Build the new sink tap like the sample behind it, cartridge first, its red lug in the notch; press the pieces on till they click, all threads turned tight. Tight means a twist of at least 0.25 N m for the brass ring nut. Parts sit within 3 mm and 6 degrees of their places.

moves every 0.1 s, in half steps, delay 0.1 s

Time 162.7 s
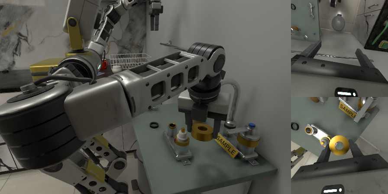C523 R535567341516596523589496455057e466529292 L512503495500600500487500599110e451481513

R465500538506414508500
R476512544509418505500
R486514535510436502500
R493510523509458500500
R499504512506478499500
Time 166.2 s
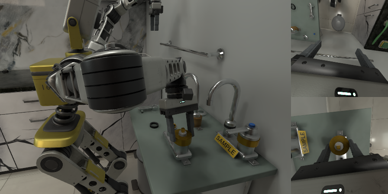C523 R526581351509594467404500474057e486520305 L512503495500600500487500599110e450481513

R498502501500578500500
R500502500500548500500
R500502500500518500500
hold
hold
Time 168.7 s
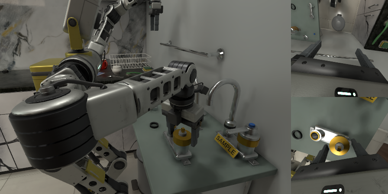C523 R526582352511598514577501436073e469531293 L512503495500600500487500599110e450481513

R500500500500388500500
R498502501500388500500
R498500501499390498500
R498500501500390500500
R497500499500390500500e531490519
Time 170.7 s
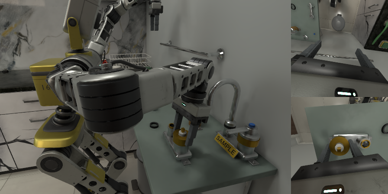C523 R526582351484598494470500595056e485526303 L512503495500600500487500599110e450481513

R501500502500610500490
R501500502500612500490
R501500502502612499500
R501500502502612499500
R503500501500612500500e468506479
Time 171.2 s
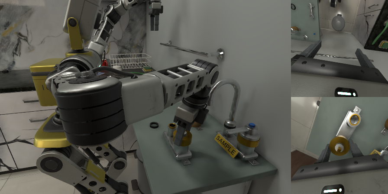C523 R526582352487599511567500574056e479528299 L512503495500600500487500599110e450481513

R502500499500612500500
R502500499499612498500
R502500499499612498500
R502500499499612498500e477502489
R502500499499612498500
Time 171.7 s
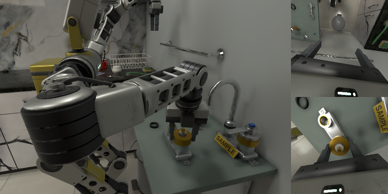C523 R526582352503599517598500478056e471530294 L512503495500600500487500599110e450481513

R501500497499612498500
R499500498499612498500
R499500498500612500500e507490506
R499500498498612501500
R499500498498612501500
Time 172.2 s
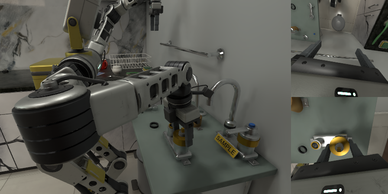C523 R527582351517598505528501404056e470530294 L512504495500600500487500599110e450481513

R499500498498612501500
R497500499498614501500e531478519
R497500499498614501500
R497500499498612501500
R497500499498612501500e531482523
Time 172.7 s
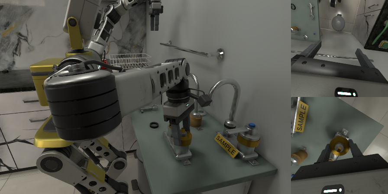C523 R527582351513598488430501429056e477525298 L512503495500600500487500599110e450481513

R497500499501612502500
R498500501501610502500
R498500501498596501500
R498500501500578500500e512490512
R498500501501546502500
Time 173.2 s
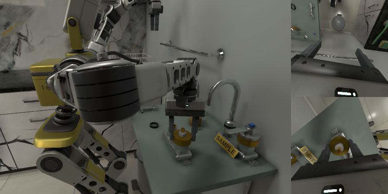C523 R526582351497598483402500518056e484523303 L512503495500600500487500599110e450481513

hold
hold
R500500500501468502517
R501500502501434502500
R501500502501410502500
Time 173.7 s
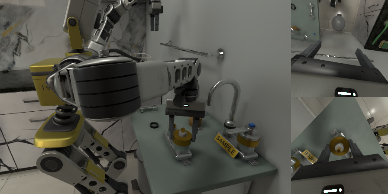C523 R526582351498598483401500514070e484522303 L512503495500600500487500599110e450481513

R502500499500396500500
R502500499500390500500e476508482
R500500500500388500500
R501500502500388500500
R501500502500388500500
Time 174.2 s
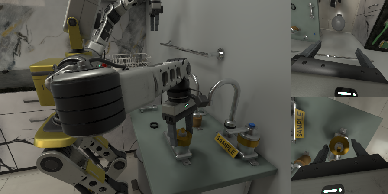C523 R526582351513598489434500425073e478525299 L512504495500600500487500599110e450481513

R501500502500388500500e469512481
R500500500500388500500
R500500500500388500500
R501500502500388500500
R501500502500388500500
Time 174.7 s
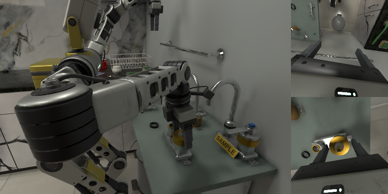C523 R526582351516598506533500406073e470529294 L512503495500600500487500599110e450481513

R498500501500388500500
R498500501500388500500e504496503
R498500501500388500500
R500500500500388500500
R500500500500388500500
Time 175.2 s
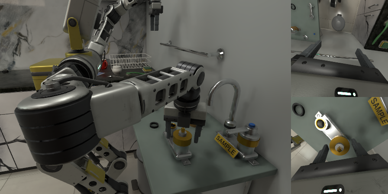C523 R526582352503598517598500482073e470530294 L512503495500600500487500599110e450481513

R498500501500388500500
R497500499499388498500e528484518
R499500498500388500500
R499500498500388500500
R499502498500388500500
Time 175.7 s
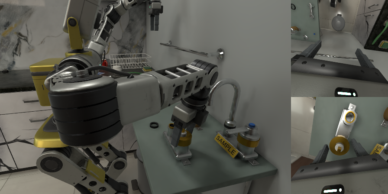C523 R526582352486598511563500577073e478527298 L512503495500600500487500599110e450481513

R500500500500388500500
R500500500500388500500e521490517
R501500497500390500500
R499498498500404500500
R500500500500422500500
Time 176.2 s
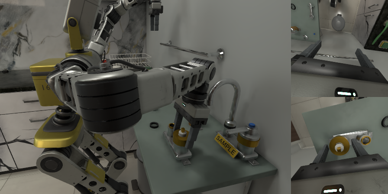C523 R526582351484598494465500594073e484526303 L512503495500600500487500599110e450481513

R502500499500456500500
R500500500500486500500
R500500500500498500500
hold
R500500500500506500460
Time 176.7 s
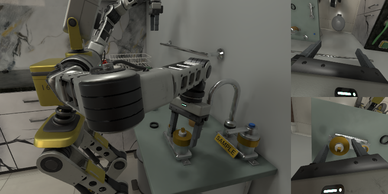C523 R526582351486598490441500580073e485526303 L512503495500600500487500599110e450481513

R500500500500532500460
R500500500500562500460e494494496
R498500501500588500490
R500500500500604500490
R501500502500610500490
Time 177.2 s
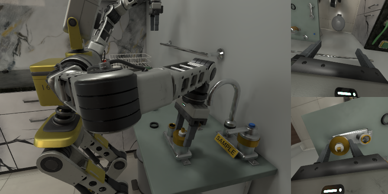C523 R526582351483598498489500599057e484526302 L512504495500600500487500599110e450481513

R501500502500612500500
R501500502500612500500e470506479
R500500500499612498500
R500500500499612498500
R500500500500612500500
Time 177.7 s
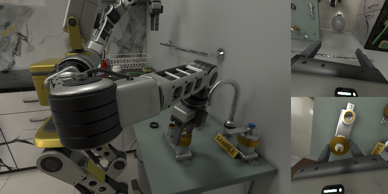C523 R526582352490599514581500558057e477528298 L512503495500600500487500599110e450481513

R500500500500612500500e467502482
R502500499502612499500
R502500499499612498500
R502500499499612498500
R500500500499612498500
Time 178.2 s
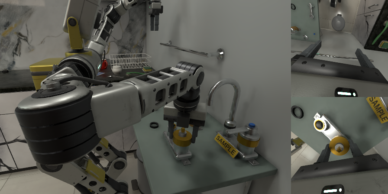C523 R526582352507599516591500458057e470530294 L512503495500600500487500599110e450481513

R499500498499612498500
R499500498499612498500e507490506
R499500498499612498500
R499500498497612499500
R499500498498612501500
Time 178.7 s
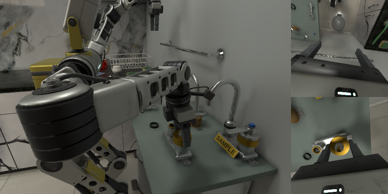C523 R527582351518598502507501400057e471529294 L512504495500600500487500599110e450481513

R499500498498612501500e532474521
R499500498498614501500
R497500499498614501500
R497500499499612503500
R497500499499612503500
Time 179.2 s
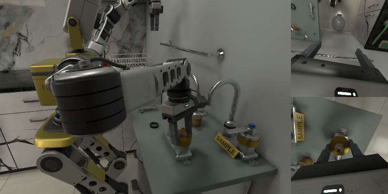C523 R526582351510598486416501445057e479524299 L512504495500600500487500599110e450481513

R497500499499610503500e522484518
R497500499499596503500
R498500501499578503500
R498500501499544503500
R500500500501514502500
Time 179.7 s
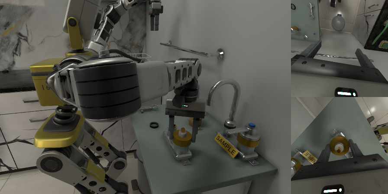C523 R526582351496599483404501528057e484522303 L512503495500600500487500599110e450481513

R500500500501502502500
hold
R500500500501496502516
R500500500501470502500
R500500500501440502500
R500500500500414500500e486502489
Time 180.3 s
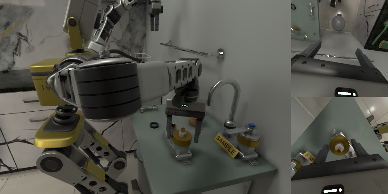C523 R526582351497599483402500521073e484522303 L512503495500600500487500599110e450481513

R500500500500398500500
R501500502500392500500
R502502499500392500500
R503500501500392500500e470510479
R501500502498392501500
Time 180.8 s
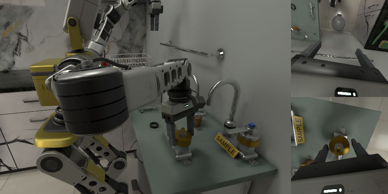C523 R526583351512599487424500435073e479525299 L512503495500600500487500599110e450481513

R501500502498392501500
R500500500500390500500
R500500500500390500500
R498500501500392500500
R499500503500392500500e486504493
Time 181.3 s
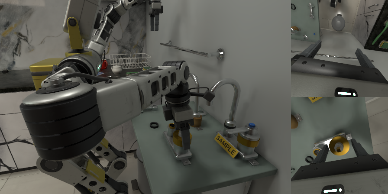C523 R526583351517598503517500401073e471529294 L512503495500600500487500599110e450481513

R501500502500390500500
R501500502500390500500
R498500501500390500500
R498500501500390500500
R498500501500390500500e520492510
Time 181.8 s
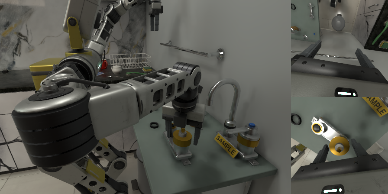C523 R526583352506598516593500464073e470530294 L512503495500600500487500599110e450481513

R497500499500392500500
R499500498500392500500
R499500498500390500500e531490519
R500500500500390500500
R500500500500392500500
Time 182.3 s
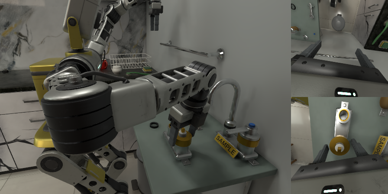C523 R526583351489598514579500562073e477528297 L512503495500600500487500599110e450481513

R499500498500394500500e526492519
R499500498500406500500
R499500498500426500500
R500500500500458500500
R500500500500484500500
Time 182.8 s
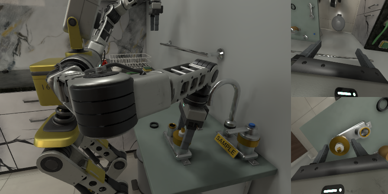C523 R526583351482598500501500600073e483527302 L512503495500600500487500599110e450481513

hold
hold
R500500500500532500460e495492498
R500500500499564498460
R501500502499586498460
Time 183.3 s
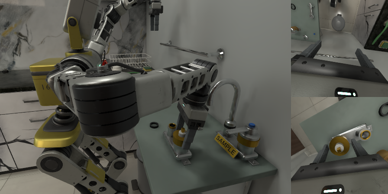C523 R526583351482598500503500600071e483526302 L512504495500600500487500599110e450481513

R500500500500600500490
R500500500500606500490
R500500500500606500490
R500500500500608500500e470502483
R502500499500608500500
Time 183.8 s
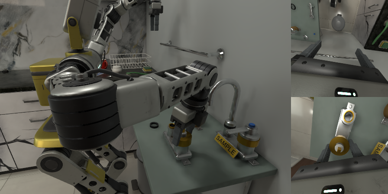C523 R526583352490599514581500559057e477529297 L512503495500600500487500599110e450481513

R502500499500608500500
R502500499499608498500
R502500499499608498500
R502500499499606498500
R502500499499606498500
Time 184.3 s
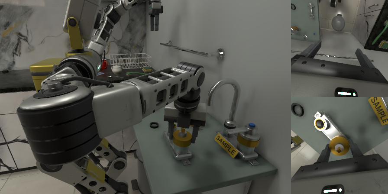C523 R526583352506599516592501462057e470530294 L512503495500600500487500599110e450481513

R501500497499608498500e497494499
R501500497499608498500
R499500498499608498500
R499500498499608498500
R499500498498608501500e528478518
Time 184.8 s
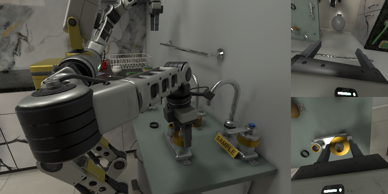C523 R527583351517599503517501401057e471529294 L512503495500600500487500599110e450481513

R499500498498608501500
R499500498498606501500
R499500498498594501500
R499500498498574501500
R500500500498542501500
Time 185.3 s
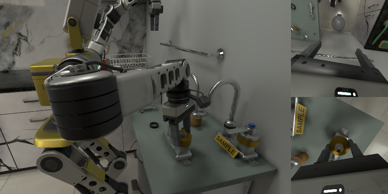C523 R526583351512599488428501431057e478525299 L512503495500600500487500599110e450481513

hold
hold
hold
R500500500499504503515
hold
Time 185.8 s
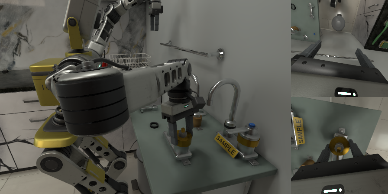C523 R526583351510598486417501444060e480525300 L512503495500600500487500599110e450481513

hold
hold
R498490501500500500500e498490501
R495472504e496484502
R493452523501492497500
